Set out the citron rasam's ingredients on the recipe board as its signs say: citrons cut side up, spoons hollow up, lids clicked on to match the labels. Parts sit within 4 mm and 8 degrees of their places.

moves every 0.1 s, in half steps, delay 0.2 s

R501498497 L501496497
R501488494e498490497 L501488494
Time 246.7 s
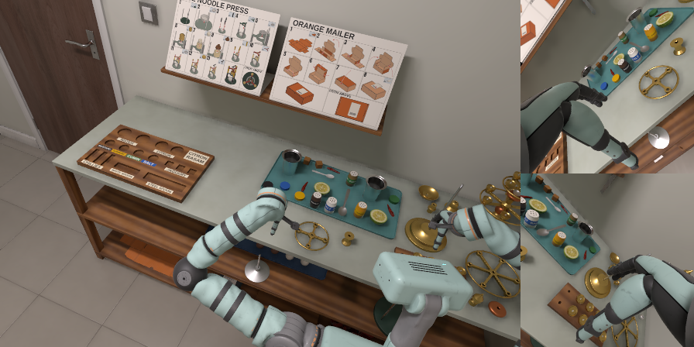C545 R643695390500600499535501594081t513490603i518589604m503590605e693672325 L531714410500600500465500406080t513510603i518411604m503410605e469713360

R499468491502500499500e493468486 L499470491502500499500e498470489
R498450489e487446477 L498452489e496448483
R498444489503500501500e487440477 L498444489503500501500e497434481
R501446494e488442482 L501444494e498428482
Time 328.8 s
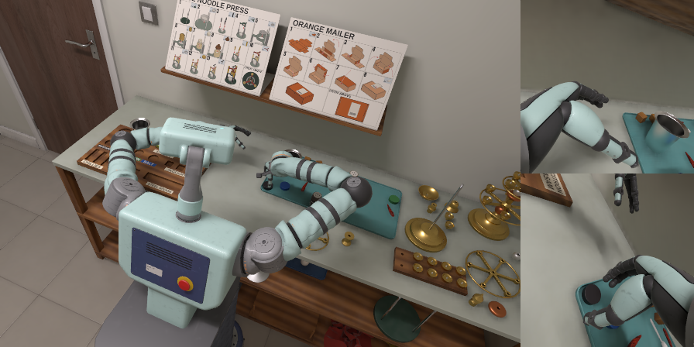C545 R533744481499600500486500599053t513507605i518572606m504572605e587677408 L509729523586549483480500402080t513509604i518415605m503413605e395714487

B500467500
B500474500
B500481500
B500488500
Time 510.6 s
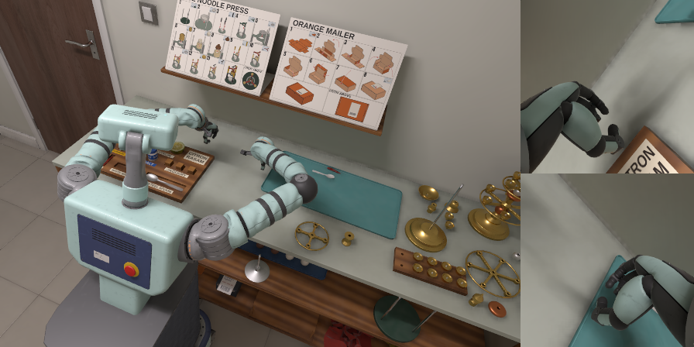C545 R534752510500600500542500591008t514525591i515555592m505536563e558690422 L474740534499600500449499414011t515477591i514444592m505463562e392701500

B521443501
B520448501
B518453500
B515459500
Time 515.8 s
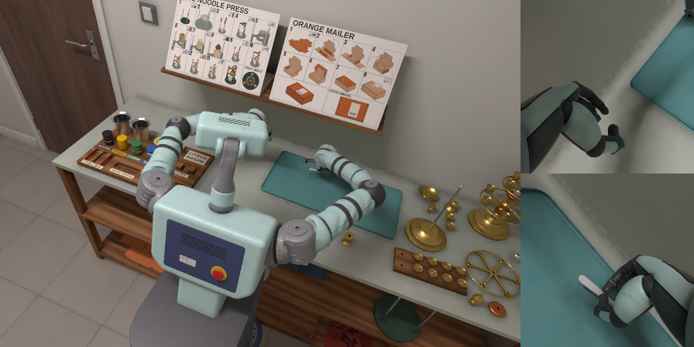C545 R583759515500600501524499597000t514529591i516545592m505536555e604695425 L524740533499600500449499414011t515477591i514444592m505463562e439701499

R427486476498438501500
R430486477498438501500
R430486477498438501500
R430486477498438501500
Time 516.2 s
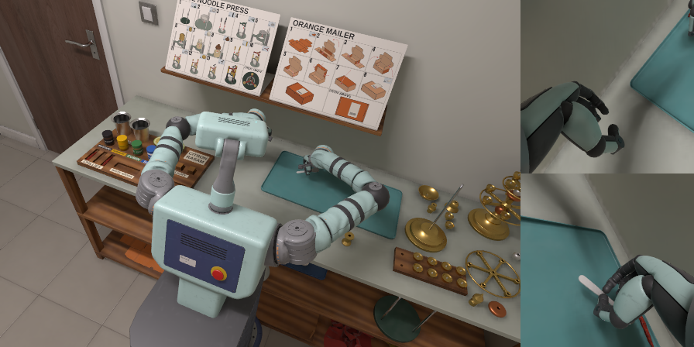C545 R568756510501600501478500598000t514529591i516545592m505536555e606695423 L524740533499600500450499414011t515477591i514444592m505463562e439701499

R430486477500436500500
R429486475500436500500
R426486475498440501500
R427486476498444501500
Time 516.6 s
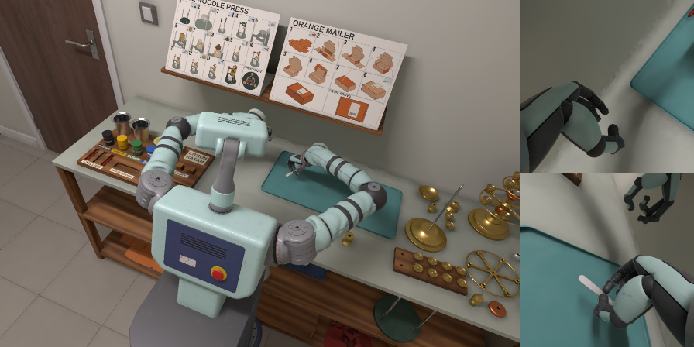C545 R553754505501600501436500577000t514529591i516545592m505536555e604698425 L524740533499600500450499414011t515477591i514444592m505463562e439701499

R436488480498454501500
R451488484499466503500
R473492489501482502500
R492496496500494500500
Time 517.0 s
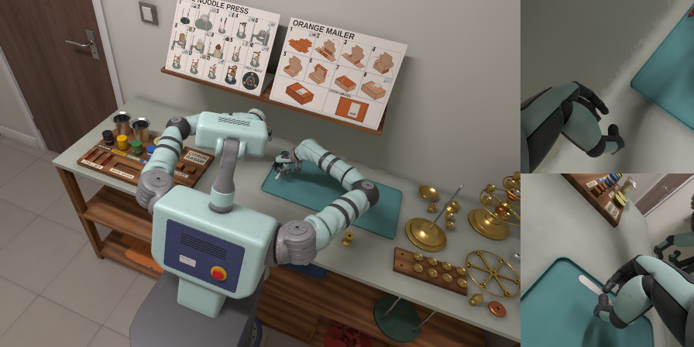C545 R539752501500600500413500550000t514529591i516545592m505536555e600701431 L524740533499600500450499414011t515477591i514444592m505463562e439701499

hold
R499496498
Re494496506
B500494500
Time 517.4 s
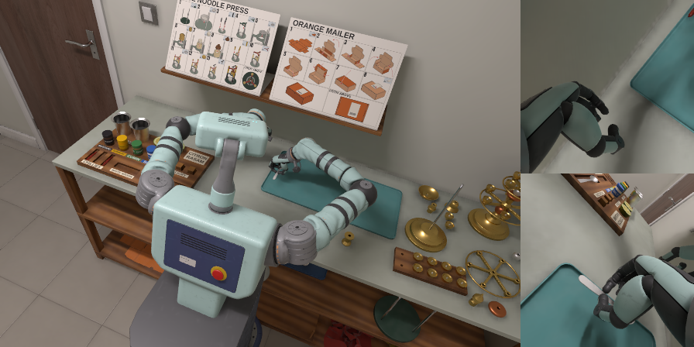C545 R538751501500600500412500547000t514529591i516545592m505536555e600702431 L524740533499600500449499414011t515477591i514444592m505463562e439701499

B500484500
B500473500
B500463500
B500453500
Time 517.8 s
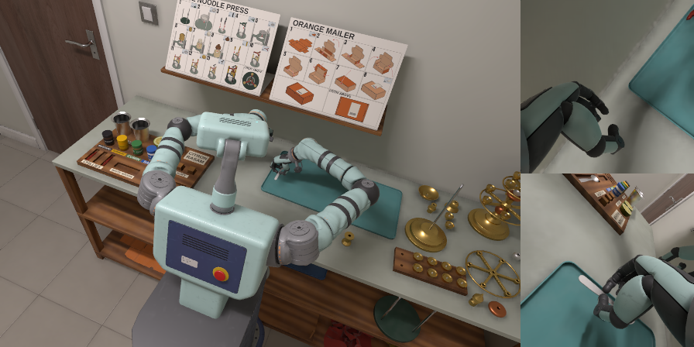C545 R543751499501600500412501547000t514529591i516545592m505536555e606701429 L529740531499600500449499414011t515477591i514444592m505463562e445701497

R502498496 B500446500
B500441500
B499437500
B499434500
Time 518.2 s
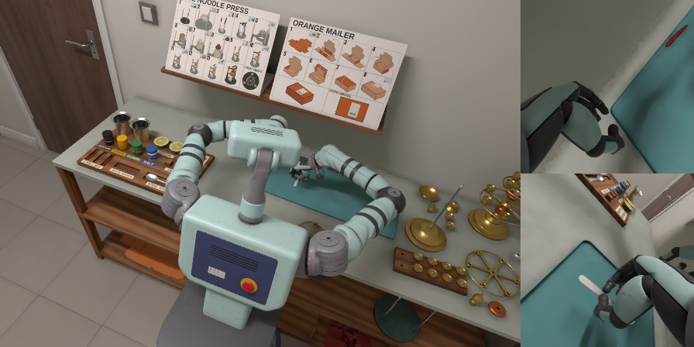C545 R566752490500600500412500547000t514529591i516545592m505536555e627701421 L552740523499600500449499414011t515477591i514444592m505463562e467701489

B500434500
B500437500
B500442500
B500448500
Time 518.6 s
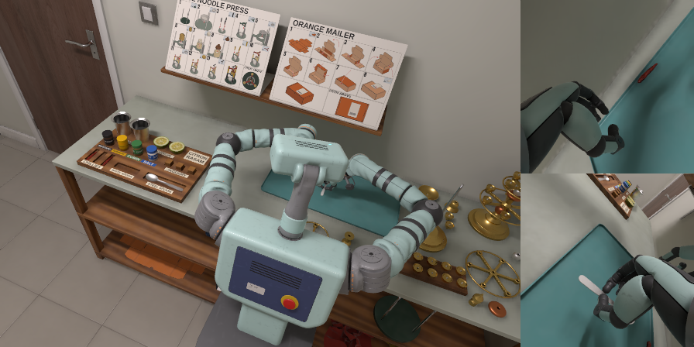C545 R593752480500600500412500547000t514529591i516545592m505536555e654701410 L579740512499600500450499414011t515477591i514444592m505463562e493701478

B500455500
B500464500
B500474500
B499485500
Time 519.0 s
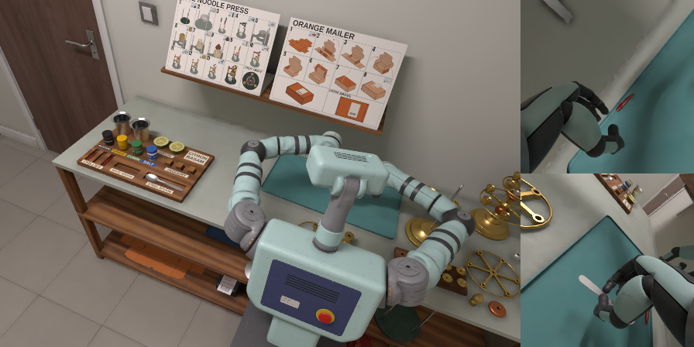C545 R613752472500600500412500547000t514529591i516545592m505536555e673701403 L599740504498600500450499414011t515477591i514444592m505463562e512701471

hold
hold
hold
hold
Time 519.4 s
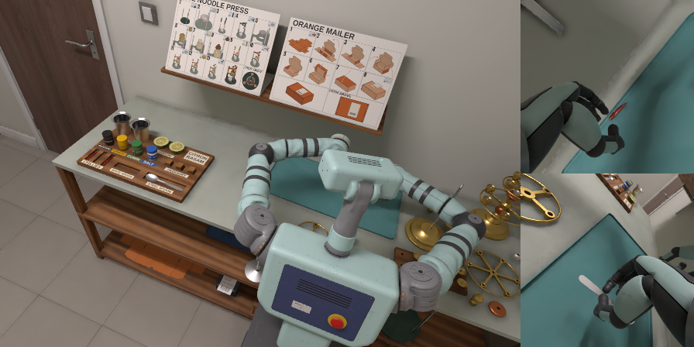C545 R614751471500600500412500547000t514529591i516545592m505536555e676701402 L600740504499600500450499414011t515477591i514444592m505463562e515701470

hold
hold
hold
hold
